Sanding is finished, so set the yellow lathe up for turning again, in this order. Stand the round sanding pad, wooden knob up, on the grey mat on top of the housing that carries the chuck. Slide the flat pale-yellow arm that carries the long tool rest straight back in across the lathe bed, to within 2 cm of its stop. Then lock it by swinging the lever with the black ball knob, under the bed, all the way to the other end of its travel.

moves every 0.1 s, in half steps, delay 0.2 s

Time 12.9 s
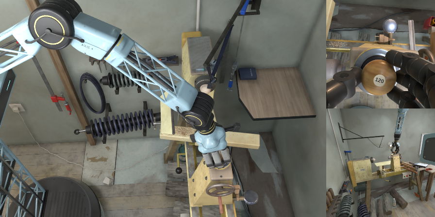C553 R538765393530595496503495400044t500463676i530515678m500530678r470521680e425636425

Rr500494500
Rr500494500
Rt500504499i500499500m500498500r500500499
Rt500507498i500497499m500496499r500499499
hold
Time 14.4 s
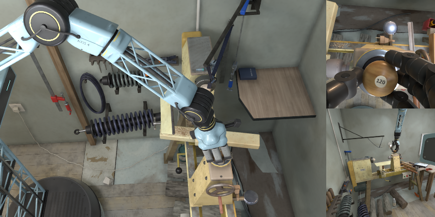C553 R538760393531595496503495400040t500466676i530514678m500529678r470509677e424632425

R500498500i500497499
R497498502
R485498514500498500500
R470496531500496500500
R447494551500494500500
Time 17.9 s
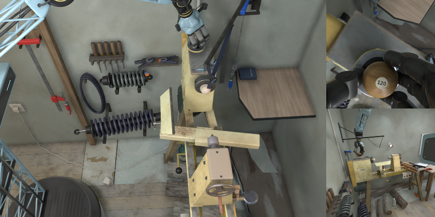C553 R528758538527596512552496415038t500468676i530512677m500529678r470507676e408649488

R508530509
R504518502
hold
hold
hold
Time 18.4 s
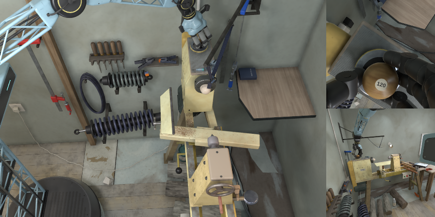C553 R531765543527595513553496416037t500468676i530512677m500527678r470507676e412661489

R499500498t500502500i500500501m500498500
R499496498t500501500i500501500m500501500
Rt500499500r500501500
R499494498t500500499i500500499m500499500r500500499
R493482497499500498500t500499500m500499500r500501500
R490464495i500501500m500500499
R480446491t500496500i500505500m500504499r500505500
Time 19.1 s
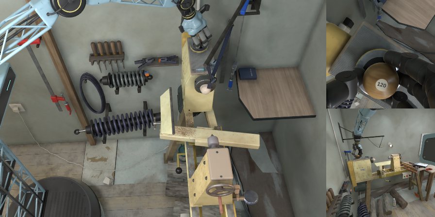C553 R531764543528595513553496416039t500467676i530513677m500529678r470507676e412660489

R470438486502502499500t500491500i500511501m500509499r500512501
R451460478502504499500t500486500i500518501m500513500r500518502
R433486471501506497500t500486500i500520501m500513500r500524502
R420510465501506494500t500501500i500508500m500497500r500513501
R411520463503508493500t500507500m500492500
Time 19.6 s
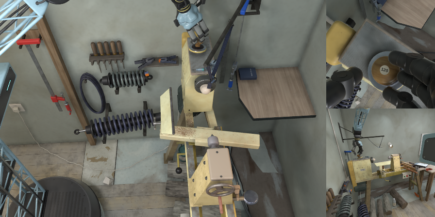C553 R525753541529595514552496415054t500459676i530522678m500537678r470518677e405645489

R403530457501510494500t500510500i500498500m500490500
R398536457500510493500t500507500m500494500
R397538455502510492500t500505500m500496500
R397538455503512493500t500504500
R396538454503512493500t500504500
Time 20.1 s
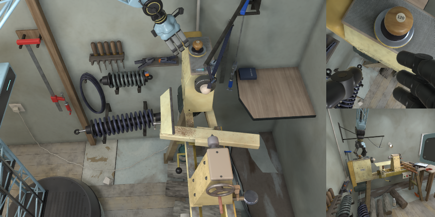C553 R502759531536592513546495411048t500462676i530531678m500533678r470531678e390625489

R397540455501510494500
R399544454500510493500
R406548450502512492500
R412558446504514491500t500501500
R425568443504514491500
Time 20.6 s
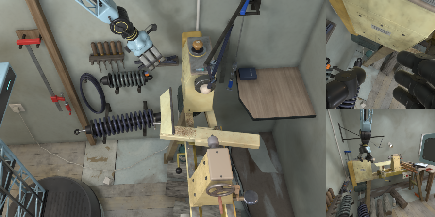C553 R476769519544589512537494407041t500466676i530531678m500530678r470531678e380614488

R436578438504514491500
R454588437503514489500
R469594435503514489500
R484598437505514490500
R498598440505514490500
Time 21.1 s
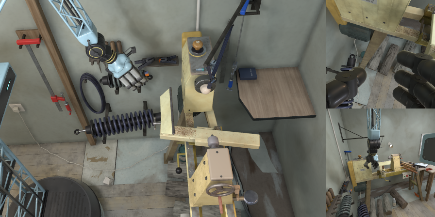C553 R457787505553584509525495403040t500467676i530531678m500530678r470531678e386618487

R509600438505512490500e573602504
R515600441504512488500e569608502
R521602442504512488500e566616499
R524602443504512491500e560616494
R524600440504512491500e553616491
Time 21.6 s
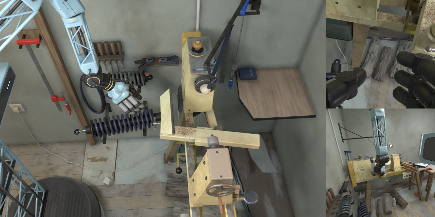C553 R457809490561579506514497401040t500467676i530531678m500530678r470531678e405642487

R527590445504512491500e545608486
R538568455504508491500
R550544467503506493500
R550522478
R548506487
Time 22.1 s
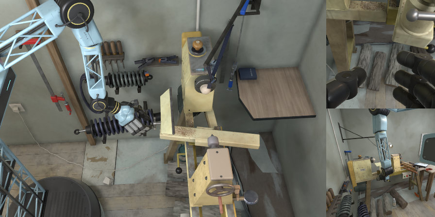C553 R465835475569573501503499400040t500467676i530531678m500530678r470531678e418669484

R551500492e509500485
R566496492
R581496490
R586496487i500502501
R586496487i500503502e515506474
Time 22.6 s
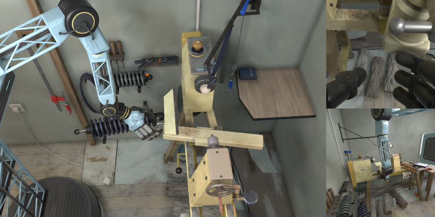C553 R477838472569572501501500400040t500467676i530529677m500530678r470531678e422673480

R581496487
R570496492i500505502
R556496491i500505502
R542496493
R533496496
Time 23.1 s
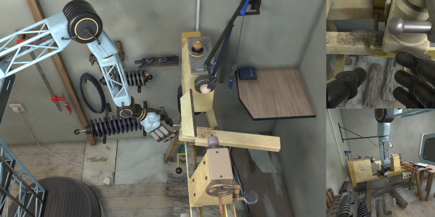C553 R495838469569572500501500400040t500467676i530529678m500530678r470531678e425675473

R522498498i500505502
Ri500505502
hold
hold
R488502496494494499500i500505501
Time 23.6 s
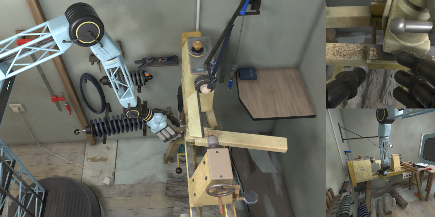C553 R501838468569572501501500400040t500467676i530530678m500530678r470531678e427676471

R471506492489490497500
R452516487482484497500i500502500e481520542
R448524480475478494500i500498499
R457534468472476494500i500497499
R474540455470476493500
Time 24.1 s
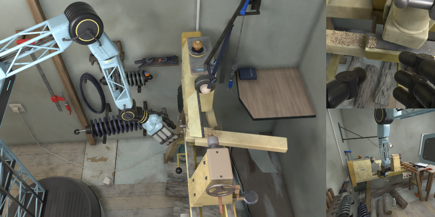C553 R496840466570571500507493400040t500467676i530534679m500530678r470531678e425677475

R487544449470476493500
R491544447470474493500
R493544448471474492500e484580527
R494544445471476492500e481586526
R495546447471476492500
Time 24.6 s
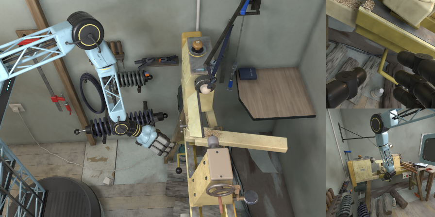C553 R490850455575567499528467410040t500467676i530531678m500530678r470531678e421692483

R494546445470476493500
R494544445470474493500
R493544448471476492500
R493542448471476492500e474590507
R494540452474478492500e473584505
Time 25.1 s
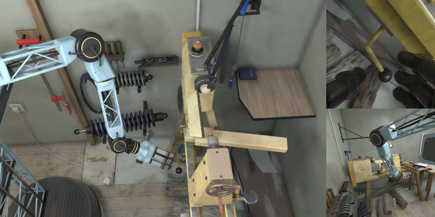C553 R488861441579562500544444430040t500467676i530531678m500530678r470531678e417713487

R496530463480482494500
R498522473485488495500
R499510487
R498504497
hold
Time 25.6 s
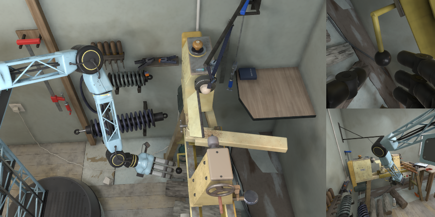C553 R488870430582557502551429452040t500467676i530531678m500530678r470531678e412732487

hold
R513512499
R528524499
R536534501
R534536505e514520466
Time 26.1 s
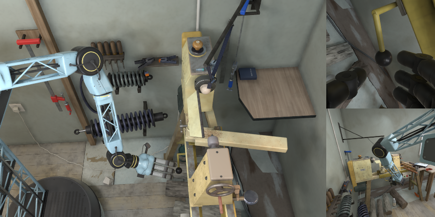C553 R489872430582557502551429452040t500467676i530531678m500530678r470531678e412733487

R520530506506504501500e526502455
R507524507513510502500e529492459
R503522512521514503500e522492467
R502524518524516504500i500499500e518496472
R502524518525518503500m500497500
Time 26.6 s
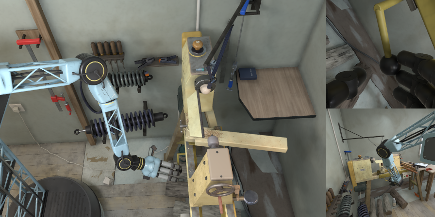C553 R494879431582557502549432446043t500467676i530532678m500533678r470531678e416736478

R501524521526518505500i500498500m500496500
R501522521526516505500
R502520522526516505500i500497499
R503520524526518505500m500495499
R503518524526518505500m500494499
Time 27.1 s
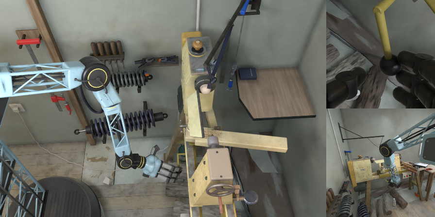C553 R495885436581559501540447425043t500467676i530532678m500533679r470531678e421735470

R502518527526518505500i500497500
R502518529526518505500i500497500m500494499e509500480
R503516531525516506500m500494499
R502516534524516504500i500496500m500494499
R502514534524518504500m500494499
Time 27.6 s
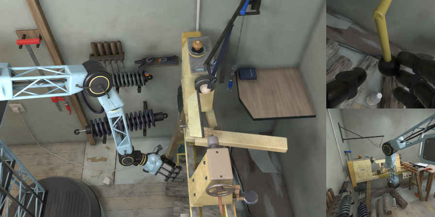C553 R495889442580561501526467409042t500467676i530532678m500532678r470531678e424735464

R502512534524516504500
R502508534521514503500m500494499
R502506534517510504500
R501506539514508503500
R501506544511508503500i500495499m500493498
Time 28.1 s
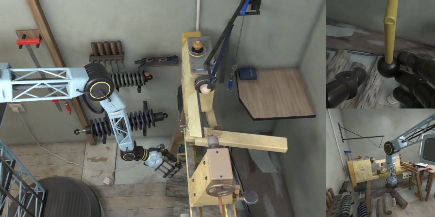C553 R496892449578562501512486402041t500467676i530532678m500531679r470531678e426734459

R502504548511508503500i500493499e496500512
R502504553514506503500i500490498m500489497e496498512
R503502554514504503500i500486498m500485497
R501502556511502503500i500481497m500480496
R502502548i500476496m500475496
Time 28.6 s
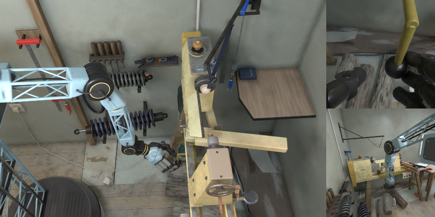C553 R496892456577564500503496400052t500467676i530542680m500542679r470531678e426734459

R501502539503496501500i500471495m500470495
Ri500467494m500466493
R501504532501494502500i500464492m500463492
Ri500461491m500460491
Ri500459490m500458490
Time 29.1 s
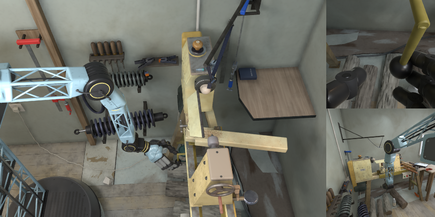C553 R496892459577564499499500400057t500467676i530547680m500547680r470531678e426733459

R500502535i500457489m500456488
Ri500455487m500455487
Ri500454486m500454485
Ri500453485m500453484
Rt500497500i500455485m500455484r500503500
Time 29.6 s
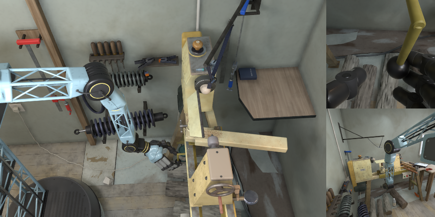C553 R497892458577564499499500400052t500467676i530542680m500542680r470531678e426733459

R498502532t500493500i500459485m500458485r500506500
R498502515t500490500i500462486m500462486r500509500
R494498499t500489500i500468488m500467488r500511500
R485492488t500488500i500475490m500475490r500512500
R459474488500494504500t500488500i500483493m500483493r500512500e511462503
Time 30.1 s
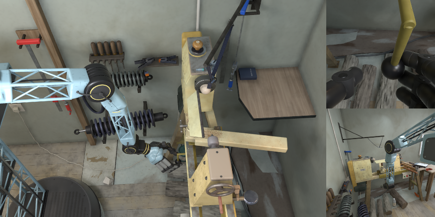C553 R497893455577564500499500400049t500461676i530533677m500533677r470538678e427734457

R426452494498496508500t500487500i500494496m500490495r500512500e515432517
R408438500497498511500t500487500i500503500m500506501r500512500e515416521
R404438493497500511500t500488500i500522505m500526506r500510500e513418518
R408438491500500512500t500492500i500528505m500533508r500507500e509422518
R407440494500500512500i500529504m500532505e507428515
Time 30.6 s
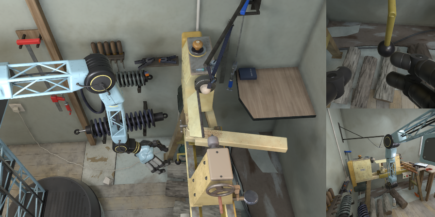C553 R484885454573568502502500400050t500445676i530521672m500518671r470554678e430722458

R422448499499500510500i500523502m500523502
R441462499
R465478500499498503500
R482492502
hold
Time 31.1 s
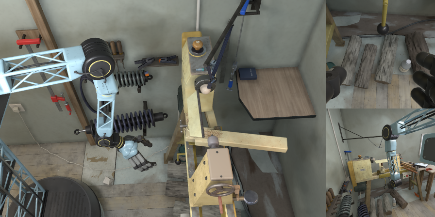C553 R464871452568574501502500400098t500438676i530558678m500558679r470560678e432705460

hold
hold
hold
hold
hold
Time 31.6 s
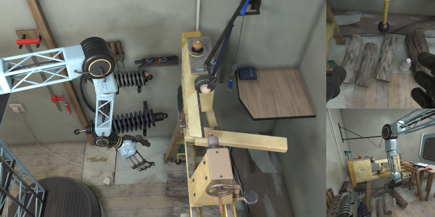C553 R462870452567574502503500400100t500438676i530560678m500560679r470560678e432704460

hold
hold
hold
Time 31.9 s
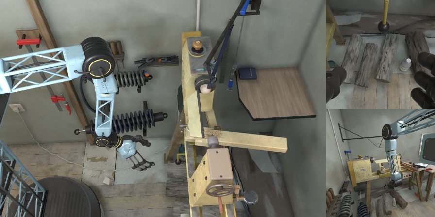C553 R462870452567574502503500400100t500438676i530560678m500560679r470560678e432704460

hold
hold
hold
hold
hold
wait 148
done
